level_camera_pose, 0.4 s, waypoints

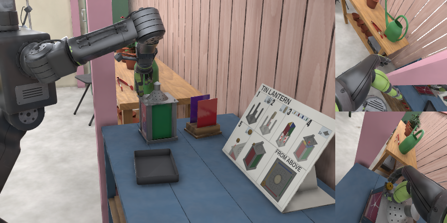R -114 438 1443, 1 100 0, -16 0 99, 32, tips 15 23 124, 23 70 125, 6 70 125, -10 41 66, -21 39 59. L -513 295 1646, 79 46 -41, -25 -37 -90, 96, tips 15 12 123, 21 -106 124, 4 -106 125, -13 -107 122, -28 -104 102. Base. Camera 1427, 0 34 94, 100 0 0
R471610611501600500484500599032t500500500i500500500m500500500r500500500l500500500 L372574662579546459475463410096t500500500i500500500m500500500r500500500l500500500 B500500500

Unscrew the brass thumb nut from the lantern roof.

R471610611500600500526500597032 L372574662579546459475464410096
